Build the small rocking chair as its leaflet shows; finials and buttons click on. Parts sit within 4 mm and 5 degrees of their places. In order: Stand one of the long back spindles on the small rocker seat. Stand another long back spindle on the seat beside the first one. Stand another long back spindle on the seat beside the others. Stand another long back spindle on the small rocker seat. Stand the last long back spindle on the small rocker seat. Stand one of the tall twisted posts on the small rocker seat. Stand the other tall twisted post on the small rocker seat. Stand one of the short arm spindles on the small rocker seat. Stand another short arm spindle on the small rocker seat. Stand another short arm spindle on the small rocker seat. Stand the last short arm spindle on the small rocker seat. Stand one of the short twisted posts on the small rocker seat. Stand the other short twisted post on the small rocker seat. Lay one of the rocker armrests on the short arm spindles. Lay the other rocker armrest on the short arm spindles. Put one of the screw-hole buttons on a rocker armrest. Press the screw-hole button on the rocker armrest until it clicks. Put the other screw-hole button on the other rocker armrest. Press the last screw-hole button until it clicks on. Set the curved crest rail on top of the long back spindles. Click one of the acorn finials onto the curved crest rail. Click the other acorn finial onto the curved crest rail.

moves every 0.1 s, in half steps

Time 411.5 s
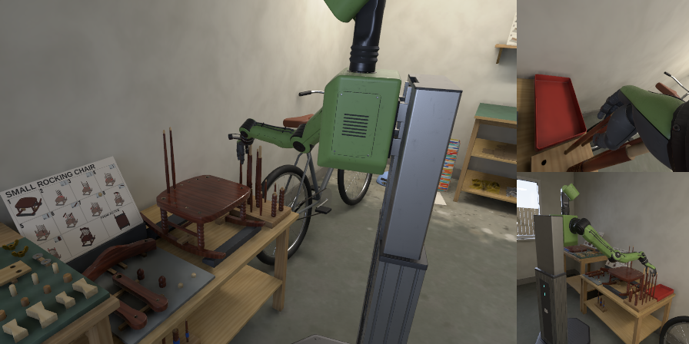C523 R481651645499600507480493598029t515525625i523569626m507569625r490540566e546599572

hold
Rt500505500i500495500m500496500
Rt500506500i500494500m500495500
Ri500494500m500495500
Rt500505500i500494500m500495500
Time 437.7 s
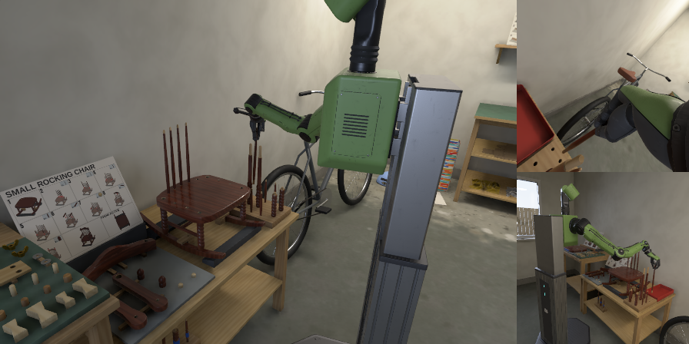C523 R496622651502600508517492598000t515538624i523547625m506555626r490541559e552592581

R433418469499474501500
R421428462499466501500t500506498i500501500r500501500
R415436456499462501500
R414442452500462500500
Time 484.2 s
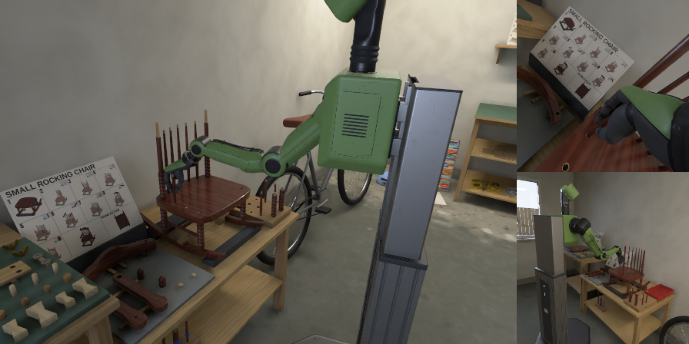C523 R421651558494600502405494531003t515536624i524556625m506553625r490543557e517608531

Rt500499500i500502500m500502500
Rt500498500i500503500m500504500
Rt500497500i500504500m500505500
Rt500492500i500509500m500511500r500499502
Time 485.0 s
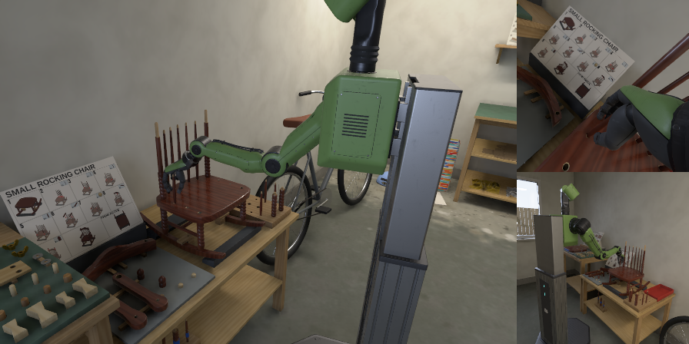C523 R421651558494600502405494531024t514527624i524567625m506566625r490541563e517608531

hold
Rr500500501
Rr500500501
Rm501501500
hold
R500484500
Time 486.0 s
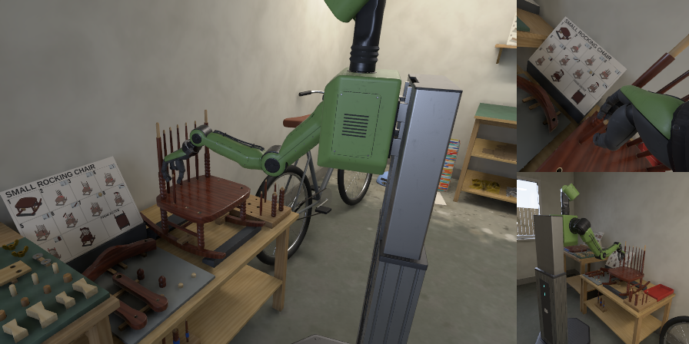C523 R421637558493600502406492532028t515525624i524568625m507569625r490540566e517607531

R539422516497512500500
R565450529496520501500
R582484544496526501500
R590514553496530501500
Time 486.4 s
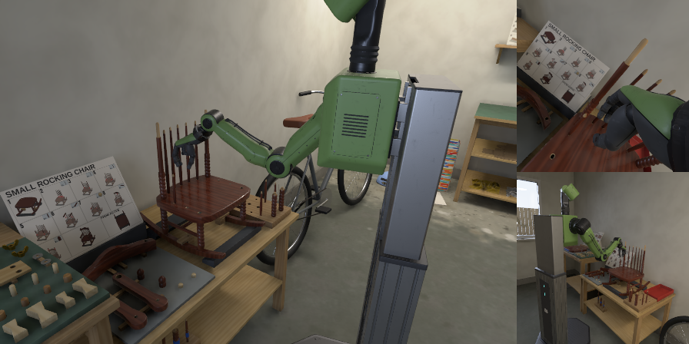C523 R433626564491600501411492545029t515525624i524569625m507569625r490540566e523611535

R589526557497532500500
R587534558497532500500
R586536557499530499500
R584540555500530497500
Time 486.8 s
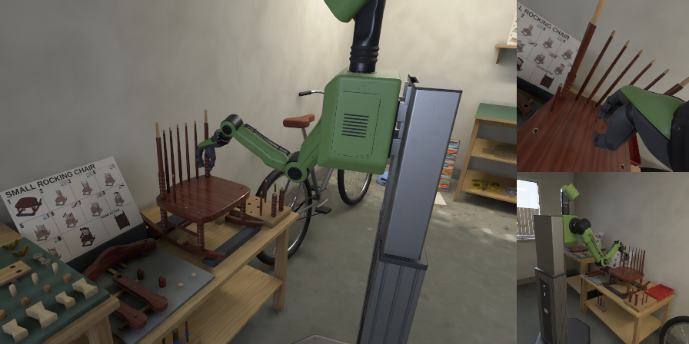C523 R452633576491600501424492564029t515525624i524569625m507569625r490540566e540617543

R584540555500530497500
R584542555500528497500
R584542555501528499500
R583542554503528497500
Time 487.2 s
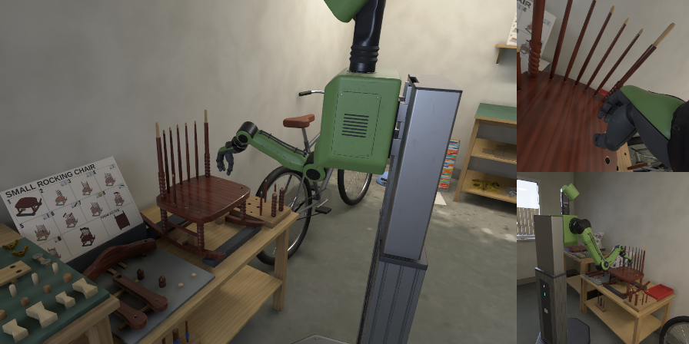C523 R468641586493600503437493578029t515525624i524569625m507569625r490540566e558619551

R582544552502526496500
R582546552502526496500
R582548552503526497500
R579550549503522497500
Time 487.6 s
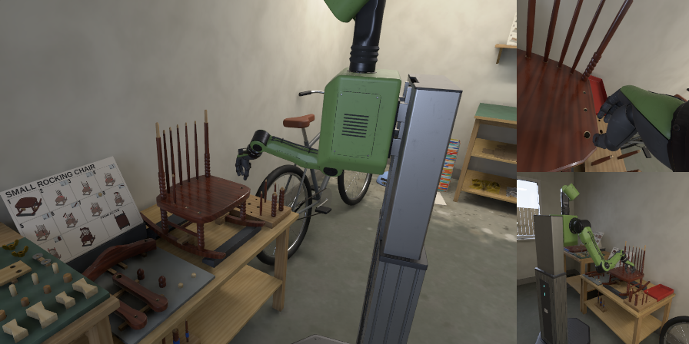C523 R488652599496600505456493589029t515525624i524569625m507569625r490540566e573616558

R578556548503520497500
R572564545501514499500
R564576539500508500500
R547580530500498500500
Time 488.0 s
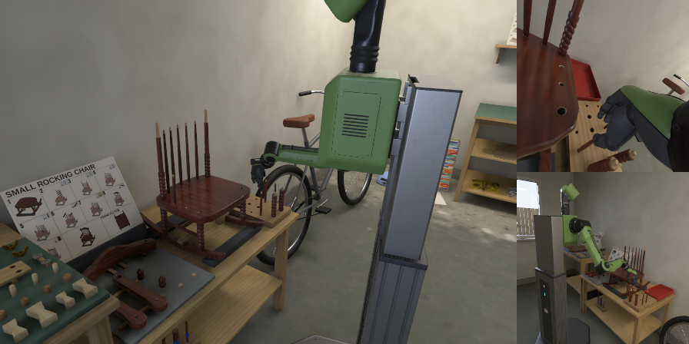C523 R502664607497600507465493593029t515525624i524569625m507569625r490540566e585613561

R525580515500486500500
R508576506500480500500
R501574501500478500500
R500566500501480501500
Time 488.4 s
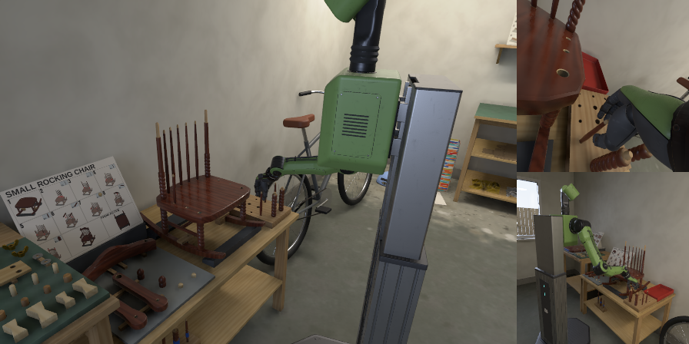C523 R506683610497600506454493588029t515525624i524569625m507569625r490540566e585615557

R500558500500486500500
R500540500500492500500
R500518500
hold
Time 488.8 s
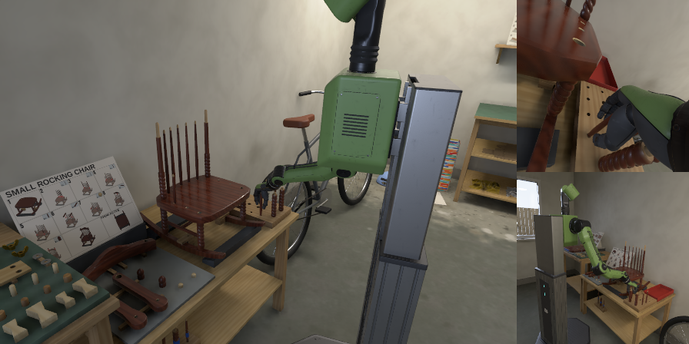C523 R506692610496600506447493585029t515525624i524569625m507569625r490540566e582617555

hold
Rt500503500i500496500m500497500
R500500500t500504500m500496500
Ri500495500m500496500
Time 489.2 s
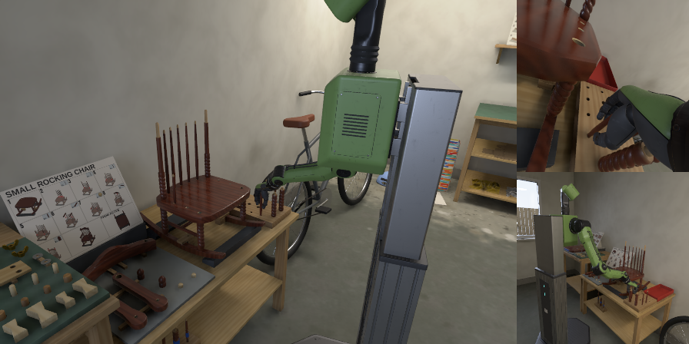C523 R507692610496600506448493585025t515527624i524566625m507567625r490540566e582617555

Rt500503500i500495500m500496500
Rt500503500i500495500m500496500
Ri500495500m500496500
Rt499503500i500495500m500496500
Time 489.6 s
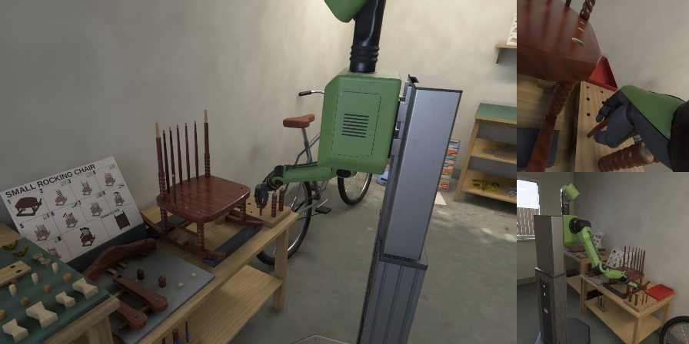C523 R507692610496600506448493585015t516530624i524559625m507561625r490540566e582617555

Rt499503500i500495500m500496500
Rt500503500i500495500m500496500
Rt500503500i500495500m500495500
Rt500503500i500495500m500495500
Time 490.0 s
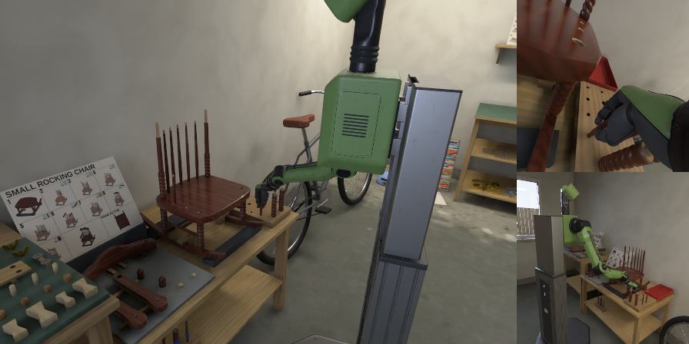C523 R506692610496600506448493585006t515534624i524554626m507556625r490540566e582617555

Rt500503500m500495500
Rt500501499i499498499m499499499
Rt501506498i498497498m499498498r500500498
R500496500t501507498m499497498r500500497
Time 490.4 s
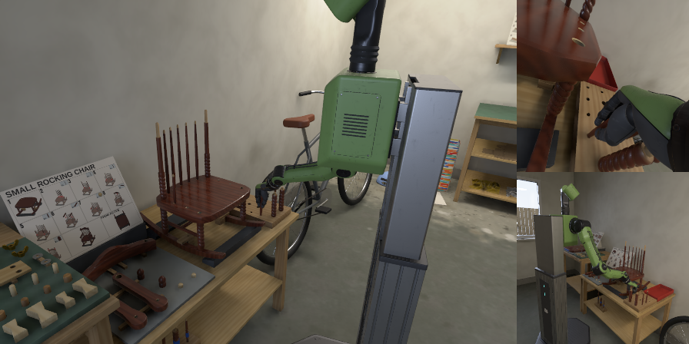C523 R506692610496600506448493585004t515535624i524552625m506556625r490540565e582617555

R500474500500504500500t501506499i499497499
R500448500500510500500t500504499m500498499r500500497
R501430499500516500500r500500497
R504424496500520500500
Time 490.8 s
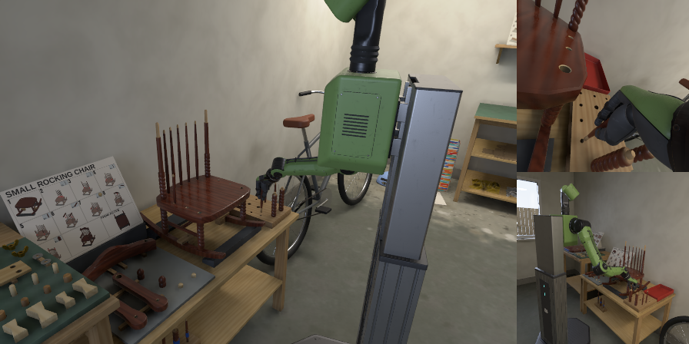C523 R507680610496600506455493589004t515535624i524552625m506555625r490541561e586615558

R507418493500524500500t500505499m500497499r500501498
R509414486500528500500t501506499i499496499m500496499r500501498
R508412482500528500500t501507499r500501498
R505412479501526499500t501507498r500501498
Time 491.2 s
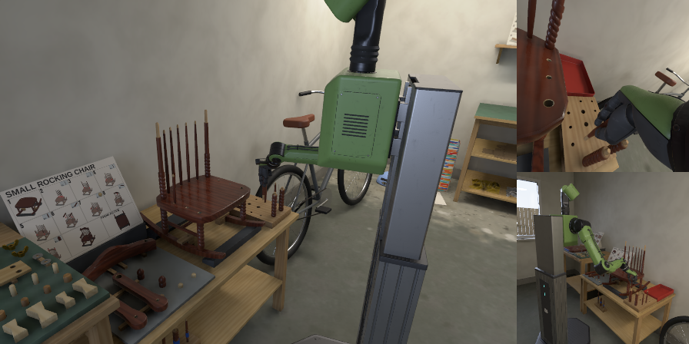C523 R508664608497600507472492596003t515535624i524552626m506555625r490542559e589610563

R495412474501520499500m500496498r500501498
R480408470501512499500
R462412465501498499500
R446420460500484497500
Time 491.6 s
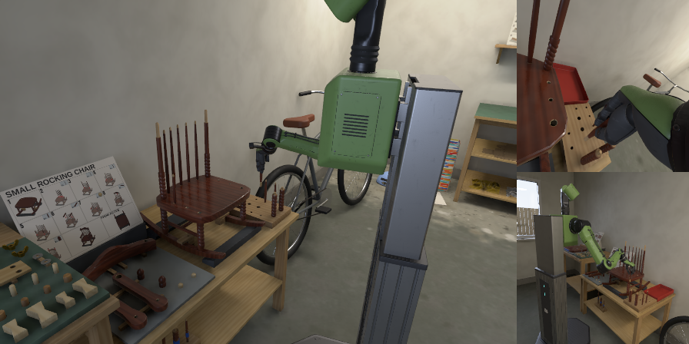C523 R505645602498600509480491597003t515535624i524552626m506555625r490543557e585610565

R434438452499474499500
R425456449497468500500
R427470448497464500500
R428476447497462500500
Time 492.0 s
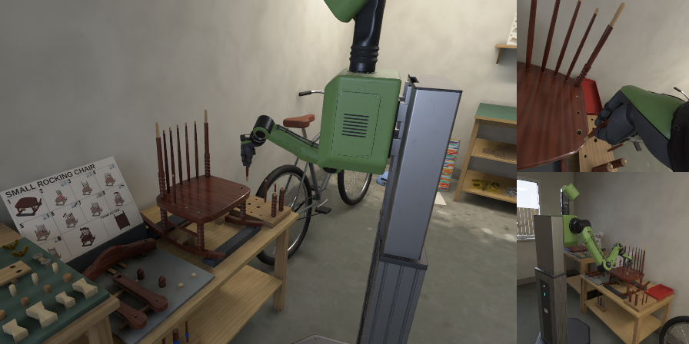C523 R488634590497600506455493589003t515535624i524552626m506555625r490543557e571615560

R428480447499462501500
R428482447500464500500
R427484445500464500500
R426486441500464500500
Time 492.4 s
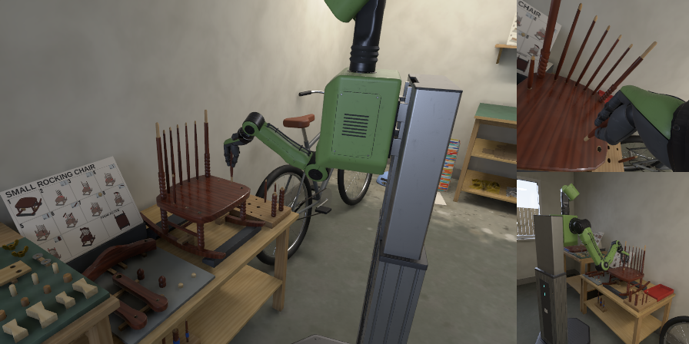C523 R473630579495600505433493573003t515535624i524552626m506555625r490543557e557619551

R423486438500464500500
R420488435500462500500
R419490433500462503500
R417494432500464503500
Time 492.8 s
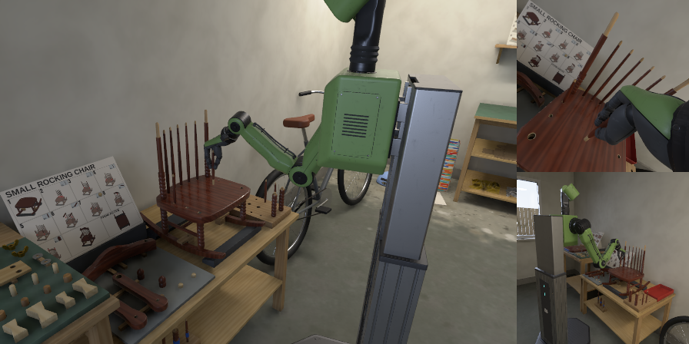C523 R458628567494600504417493555003t515535624i524552626m506555625r490543557e542619539

R417500432499466501500
R419512433500468500500t500507498
R427532442500472500500
R438548451500478500500
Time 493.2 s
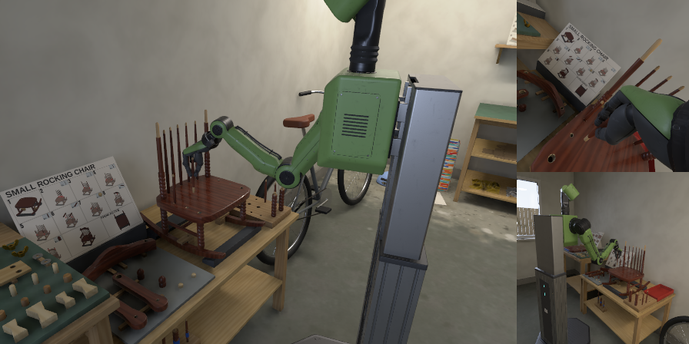C523 R439632552494600502405494532003t515535624i524552626m506555625r490543557e530617528

R459552467500486503500
R478544485500494503500
R493528496
hold
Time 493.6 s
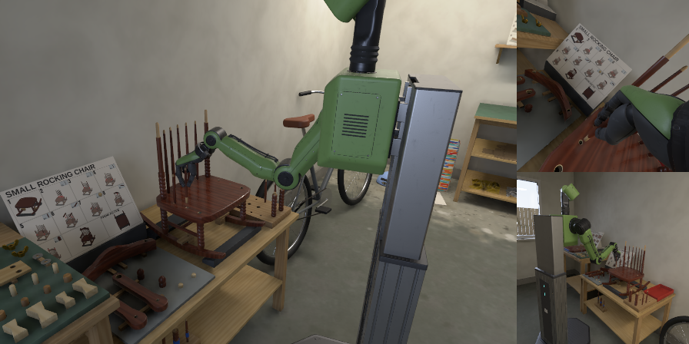C523 R434639549493600502404493527003t515535624i524552626m506555625r490543557e528616525

hold
hold
R500514497
R502526496500498500500
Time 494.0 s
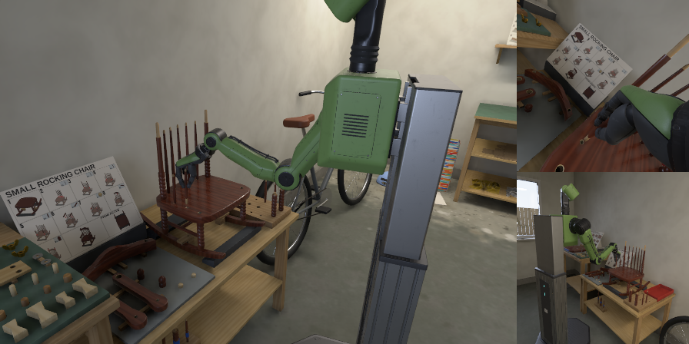C523 R434641549493600502404493527003t515535624i524552626m506555625r490543557e528617524

R502522496
hold
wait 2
R503502500
R504506499
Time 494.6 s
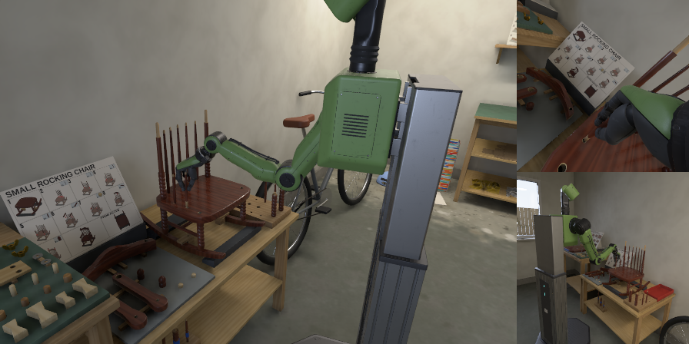C523 R435643548493600502404493527003t515535624i524552626m506555625r490543557e529617524

R503510500
R500512500
hold
R500502500
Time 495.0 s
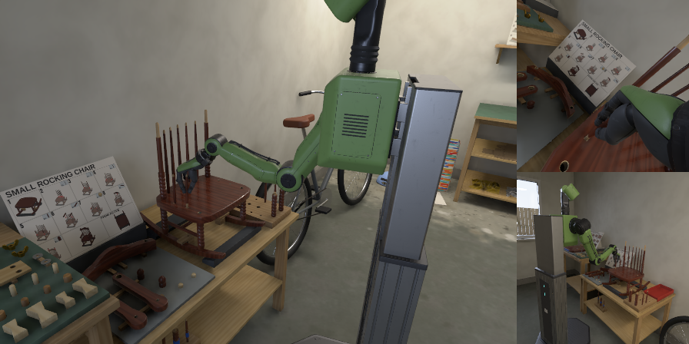C523 R435646548493600502404493527003t515535624i524552626m506555625r490543557e530618524

hold
hold
R496514501499502496500
R494526503496502493500
R494526503497502494500
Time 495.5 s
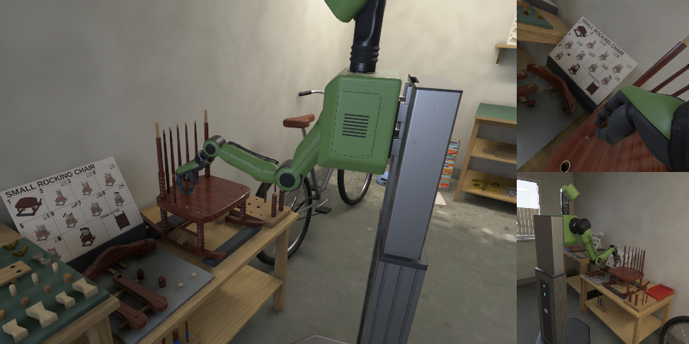C523 R434648548496600501404496528003t515535624i524552626m506555625r490543557e529617524

R496518501499500496500
R499508501
hold
hold
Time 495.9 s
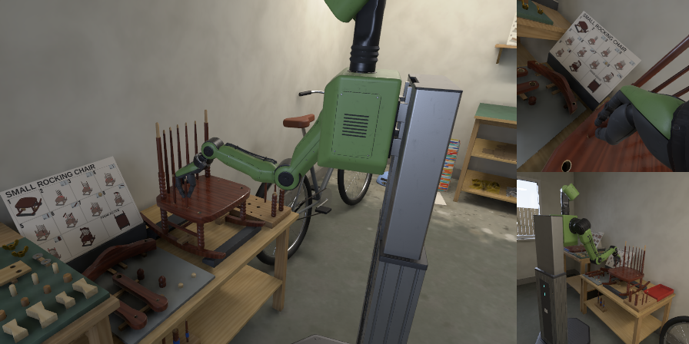C523 R434650549498600500404498528003t515535624i523552626m506555625r490543557e528616525

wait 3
R500502500
hold
hold
Rt500504499i500499499m500498499
Rt501500500i500501500m500499500
Rt500498500i500502500m500501500
Rt500497500i500503500m500503500
R500502500t500496500i500504500m500504500
